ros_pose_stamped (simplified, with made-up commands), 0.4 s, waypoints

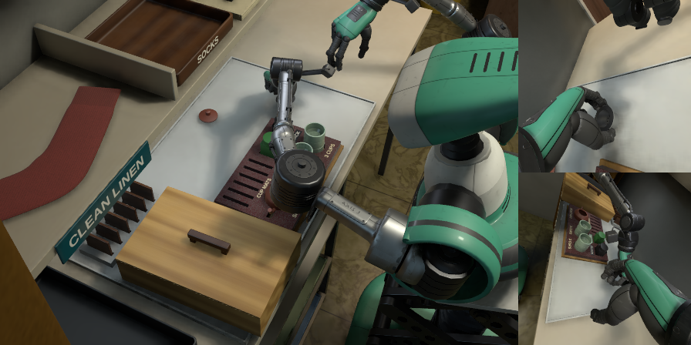R 412 -322 958, 0 0 -100, 58 82 0, 62, tips 15 8 124, 24 85 125, 6 85 125, -10 40 66, -22 39 59. L 548 -248 834, 0 -1 -100, -42 91 -1, 35, tips 15 -23 124, 23 -73 125, 6 -72 125, -10 -40 63, -21 -39 57. Base. Camera 202 840 1866, 24 -61 -76, -93 -36 0
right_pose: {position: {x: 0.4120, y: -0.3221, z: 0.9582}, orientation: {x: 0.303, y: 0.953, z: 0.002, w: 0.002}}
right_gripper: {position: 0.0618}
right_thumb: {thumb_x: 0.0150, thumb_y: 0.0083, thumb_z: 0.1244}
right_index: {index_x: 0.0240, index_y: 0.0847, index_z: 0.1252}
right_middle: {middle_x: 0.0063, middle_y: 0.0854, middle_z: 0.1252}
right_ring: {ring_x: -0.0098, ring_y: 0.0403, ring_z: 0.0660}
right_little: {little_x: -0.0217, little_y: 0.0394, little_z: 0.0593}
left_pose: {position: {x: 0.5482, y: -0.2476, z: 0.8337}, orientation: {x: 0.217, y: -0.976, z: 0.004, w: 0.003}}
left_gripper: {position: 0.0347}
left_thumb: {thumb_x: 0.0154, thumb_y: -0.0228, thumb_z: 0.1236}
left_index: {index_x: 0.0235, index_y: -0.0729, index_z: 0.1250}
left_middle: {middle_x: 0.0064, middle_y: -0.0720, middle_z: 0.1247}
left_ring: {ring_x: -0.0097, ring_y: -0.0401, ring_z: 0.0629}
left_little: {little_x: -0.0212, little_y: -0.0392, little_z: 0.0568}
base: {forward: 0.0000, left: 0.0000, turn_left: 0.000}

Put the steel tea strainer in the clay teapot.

right_gripper: {position: 0.0619}
right_thumb: {thumb_x: 0.0151, thumb_y: 0.0083, thumb_z: 0.1244}
right_index: {index_x: 0.0240, index_y: 0.0848, index_z: 0.1252}
right_middle: {middle_x: 0.0062, middle_y: 0.0847, middle_z: 0.1252}
right_ring: {ring_x: -0.0098, ring_y: 0.0404, ring_z: 0.0662}
right_little: {little_x: -0.0213, little_y: 0.0396, little_z: 0.0589}
left_pose: {position: {x: 0.5467, y: -0.2431, z: 0.8533}, orientation: {x: 0.217, y: -0.976, z: 0.004, w: 0.003}}
left_gripper: {position: 0.0199}
left_thumb: {thumb_x: 0.0152, thumb_y: -0.0263, thumb_z: 0.1234}
left_index: {index_x: 0.0234, index_y: -0.0686, index_z: 0.1250}
left_middle: {middle_x: 0.0064, middle_y: -0.0695, middle_z: 0.1242}
left_ring: {ring_x: -0.0096, ring_y: -0.0403, ring_z: 0.0581}
left_little: {little_x: -0.0208, little_y: -0.0401, little_z: 0.0532}
base: {forward: 0.0001, left: 0.0000, turn_left: 0.000}
